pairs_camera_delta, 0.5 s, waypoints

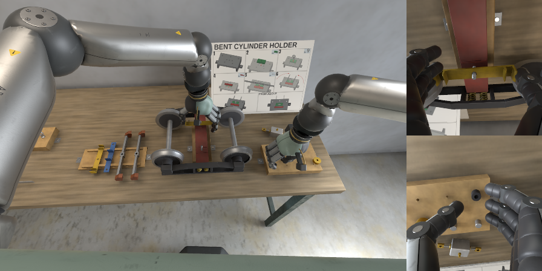R 268 87 680, -6 58 81, -100 0 -8, 28, tips 0 -24 145, 23 22 146, 0 22 146, -23 22 146. L -12 -47 727, 3 54 84, -99 -9 9, 98, tips 0 65 144, 23 -50 147, 0 -50 147, -23 -62 145. Base. Head 1 54. Camera 676, 0 -58 -81

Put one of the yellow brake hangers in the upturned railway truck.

R: position x=+0 y=+0 z=+0 grip=+1 thumb thumb_x=+0 thumb_y=-1 thumb_z=+0 index index_x=+0 index_y=+0 index_z=+0 middle middle_x=+0 middle_y=+0 middle_z=+0 ring ring_x=+0 ring_y=+0 ring_z=+0 | L: position x=+0 y=+7 z=+11 grip=-15 thumb thumb_x=+0 thumb_y=-6 thumb_z=+1 index index_x=+0 index_y=+0 index_z=+0 middle middle_x=+0 middle_y=+0 middle_z=+0 ring ring_x=+0 ring_y=+9 ring_z=+1 | base forward=+0 left=+0 turn_left=+0.0 | head pan=+0.1 tilt=+0.0
